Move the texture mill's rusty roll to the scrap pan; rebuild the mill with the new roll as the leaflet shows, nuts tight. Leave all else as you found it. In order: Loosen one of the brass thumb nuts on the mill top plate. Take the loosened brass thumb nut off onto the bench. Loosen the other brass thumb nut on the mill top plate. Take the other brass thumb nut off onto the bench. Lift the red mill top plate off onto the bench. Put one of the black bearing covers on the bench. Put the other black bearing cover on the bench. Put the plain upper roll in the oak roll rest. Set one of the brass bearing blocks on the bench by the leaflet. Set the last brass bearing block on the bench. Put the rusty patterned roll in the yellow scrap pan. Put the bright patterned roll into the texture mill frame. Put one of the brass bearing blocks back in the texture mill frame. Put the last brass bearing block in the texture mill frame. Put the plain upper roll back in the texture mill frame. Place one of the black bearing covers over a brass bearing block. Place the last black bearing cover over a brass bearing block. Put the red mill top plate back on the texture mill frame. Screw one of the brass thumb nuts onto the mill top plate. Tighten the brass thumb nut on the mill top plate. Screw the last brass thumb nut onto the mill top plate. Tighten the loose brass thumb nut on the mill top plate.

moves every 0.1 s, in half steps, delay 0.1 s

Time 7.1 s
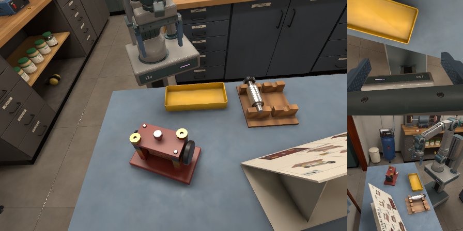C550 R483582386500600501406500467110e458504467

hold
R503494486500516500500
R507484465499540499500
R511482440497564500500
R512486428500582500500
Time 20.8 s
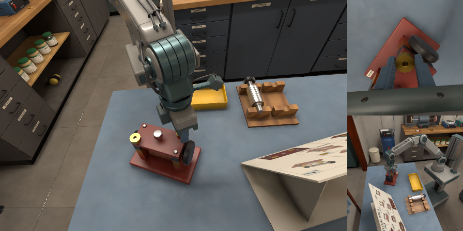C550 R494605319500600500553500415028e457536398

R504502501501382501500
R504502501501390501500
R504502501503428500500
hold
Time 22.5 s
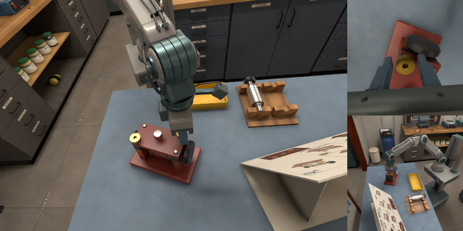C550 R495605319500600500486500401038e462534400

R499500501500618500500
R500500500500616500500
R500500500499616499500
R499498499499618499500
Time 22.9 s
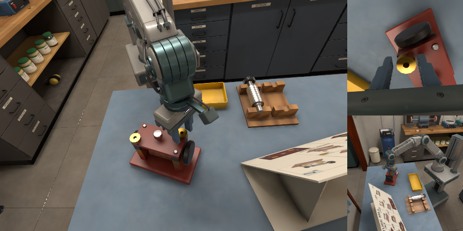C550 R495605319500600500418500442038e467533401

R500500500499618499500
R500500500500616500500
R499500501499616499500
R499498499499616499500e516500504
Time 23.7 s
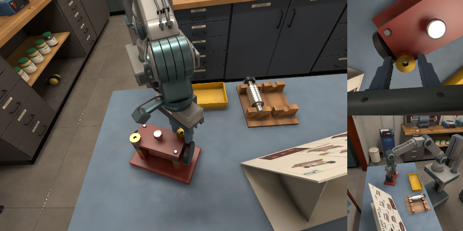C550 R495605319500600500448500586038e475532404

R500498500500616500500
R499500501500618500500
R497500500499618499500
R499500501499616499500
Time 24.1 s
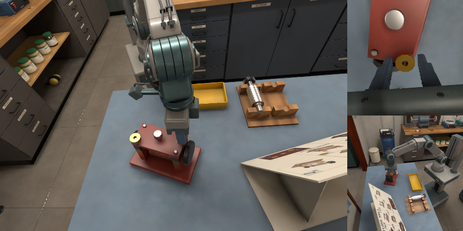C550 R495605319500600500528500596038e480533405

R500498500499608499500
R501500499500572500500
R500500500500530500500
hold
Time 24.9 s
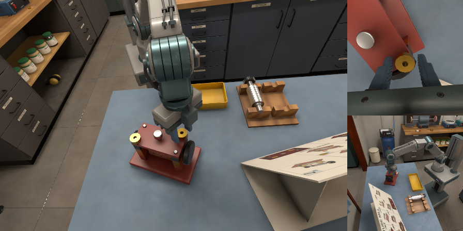C550 R495605319500600500568500573029e483533405

R500500500501398501500
R500500500501384501500
R500500500501382501500
R500500500500382500490
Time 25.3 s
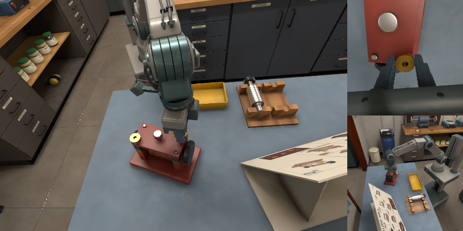C550 R494605319500600500499500600029e479533405

R500500500501382501500
R500500500501384501500
R500502500501384501500e472502492
R500502500501382501500
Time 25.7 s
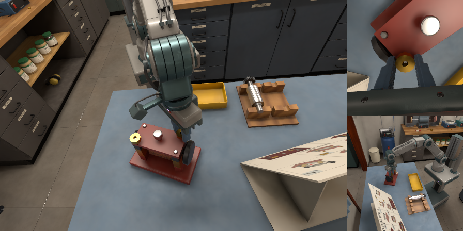C550 R494605319500600499427500568029e474532404

R501502499501382501500
R503502500501384501500
R503502500501384501500
R503502500503382503500
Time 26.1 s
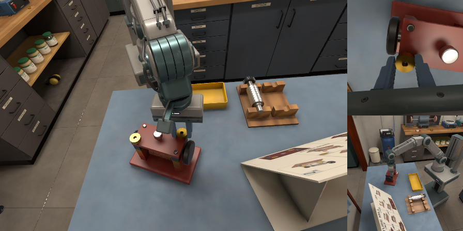C550 R494605319501600499400501493029e469533402

R503502500501382504500
R503502500500382503500
R503502500499382501500
R503502500501382501500
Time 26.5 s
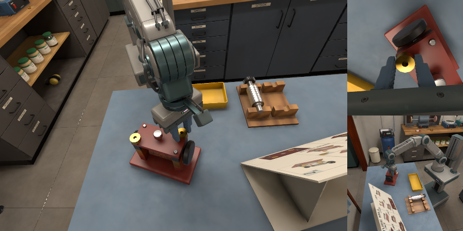C550 R494605319500600500438500422029e465534401

R503502500501384501500
R503502500500384503500
R503502500500382500500e473508490
R503502500500382500500
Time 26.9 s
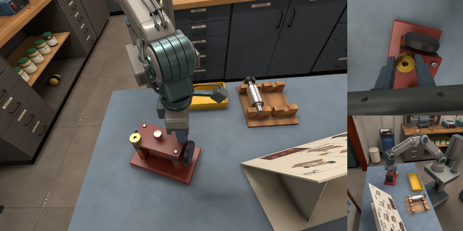C550 R494605319500600500514500401029e460535399

R504502501500382500500
R504502501501384501500
R504504501501382501500
R504504501503382500500
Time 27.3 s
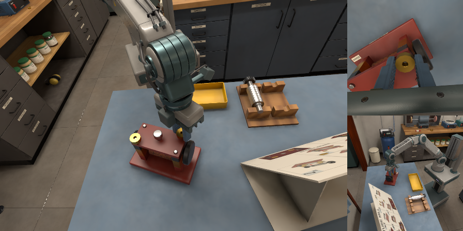C550 R494604319500600499582500443029e456537398

R504504501503408500500
R504504501501452499500
hold
R504504501500498500500
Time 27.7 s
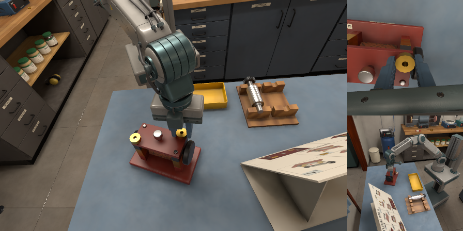C550 R494604319500600500598500482029e454538397

hold
R500500500
hold
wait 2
R504502501501546499510
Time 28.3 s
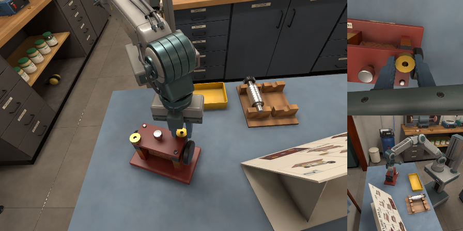C550 R494604319500600500598500482029e454538397

R506502500501592499500
R506502500500616500500
R500500500500618500500
R497500500499618499500
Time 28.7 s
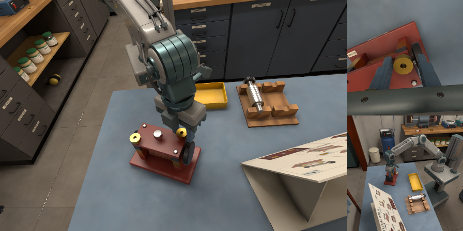C550 R495605319500600500563500422039e458536398

R499500501499616499500
R500500500500616500500
R500498500500616500500
R499500499499618499500
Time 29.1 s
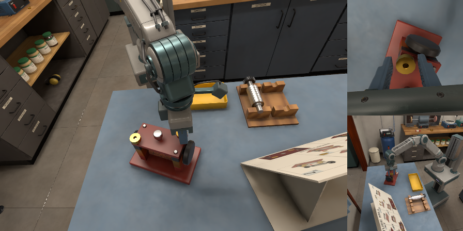C550 R495605319500600500486500401039e463534400

R497500500499618499500
R499498501499616499500
R500498500500616500500
R500500500500616500500e517498503
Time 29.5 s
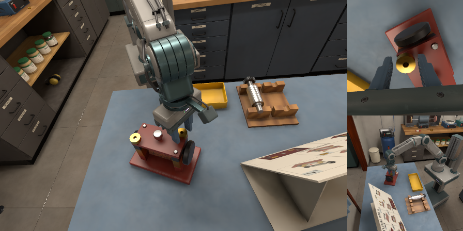C550 R495605319500600500418500442039e467533402

R500500500499618499500
R499500499499618499500
R500498500499618499500
R500500500499616499500
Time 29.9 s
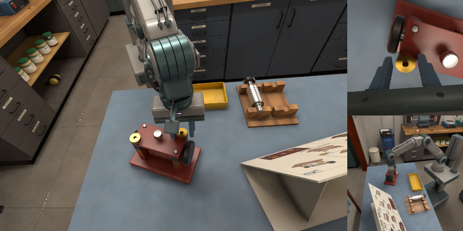C550 R495605319500600500402500521039e471532403

R499500501499616499500
R500498500500616497500
R500498500500618497500
R500500500499618499500
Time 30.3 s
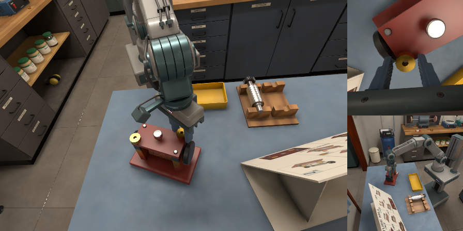C550 R495605319500600500449500586039e476532404

R500500500500616500500
R500500500499616499500
R499500499499616499500
R499500501499618499500
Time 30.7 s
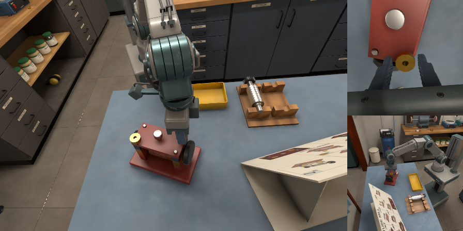C550 R495605319500600500527500596039e481533405

R500500500499610499500
R500500500500572500500
hold
R500500500500504500500
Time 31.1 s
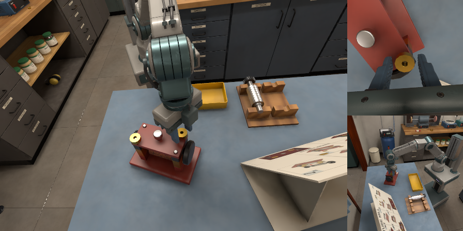C550 R495605319500600500572500569039e484534405

hold
hold
R500498500500454500484
R500500500501408501500
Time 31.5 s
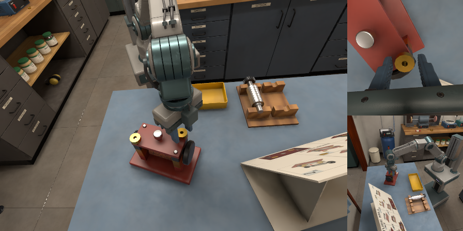C550 R495605319500600500565500576030e484533405

R499500501501384501500
R499500501501384501500
R499500501501384501500
R500500500501382501492
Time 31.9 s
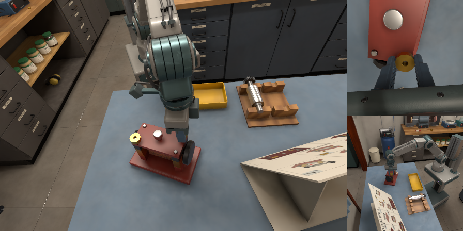C550 R495605319500600500489500599028e479532405

R500500500501382501500
R500500500501382501504e470500493
R500500500501384501500
R500500500501384501500
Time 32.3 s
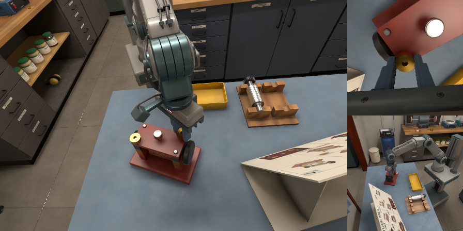C550 R494605319500600499420501560027e473532404

R500500500501382501500
R501500499501382501500
R501500499501384501500
R501500499500384503500
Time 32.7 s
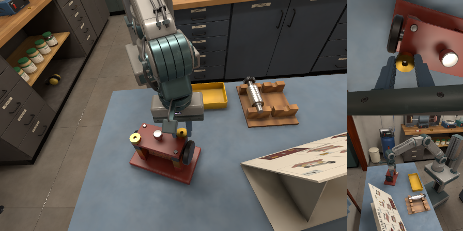C550 R494605319501600500402501482027e469533402

R503502500500382503500
R503502500500382503500
R503502500500382503500
R503502500501382501500
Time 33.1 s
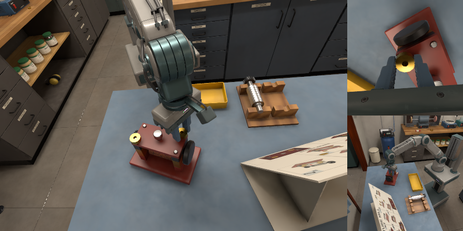C550 R494604319500600500446500416027e465533401

R503502500501382501500
R503502500500384500500
R504502501500384500500
R504502501501382501500e474512489
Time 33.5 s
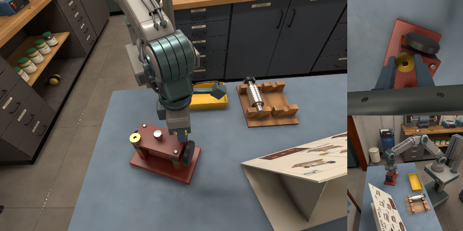C550 R494604319500600500524500403027e460535399

R504502501501382501500
R504502501501382501500
R504502501501382501500
R504502501501390501500
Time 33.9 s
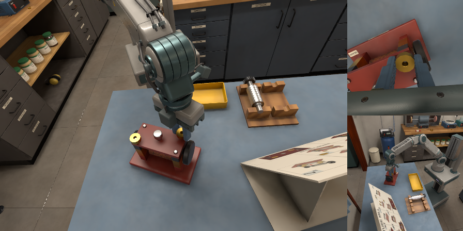C550 R494604319500600499588500452027e455537397

R504502501503428500500
hold
hold
R504502501500500500500
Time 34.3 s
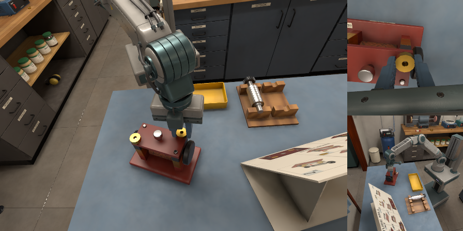C550 R494604319500600500598500482027e454538397

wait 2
R504502501500546500512
R504502501500592500500
R501502501500616500500
R500500500499618499500
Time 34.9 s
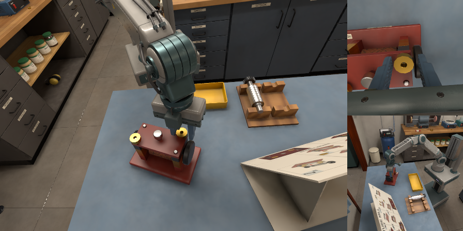C550 R495605319500600500584500445039e457537398

R499500501499618499500
R499500501499618499500
R497498500500618500500
R499498499500618500500
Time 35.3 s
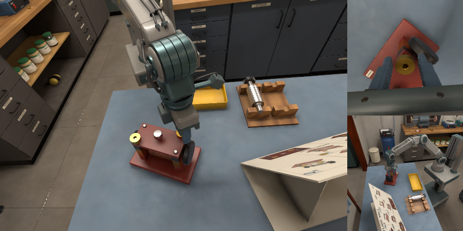C550 R495605319500600500517500401039e462534400

R500500500499616499500e516496504
R500500500499616499500
R499498501499616499500
R501498499499616499500
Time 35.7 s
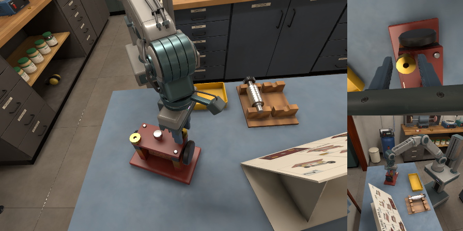C550 R494605319500600500439500421039e465533401

R500500500499616499500
R499500499500618497500
R500500500501618499500
R500500500500616500500
